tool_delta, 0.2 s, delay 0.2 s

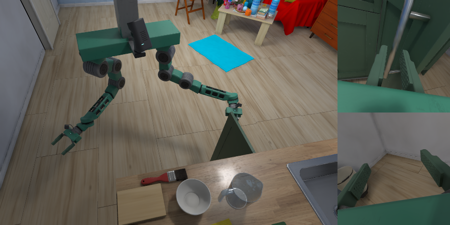R -673 1155 663, -61 19 -77, -78 0 62, 104. L 498 1108 836, -10 13 -99, -99 0 11, 26. Base. Camera 1333, 3 76 65, 100 -3 0

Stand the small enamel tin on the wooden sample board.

R500500500 L495500461 B500500500
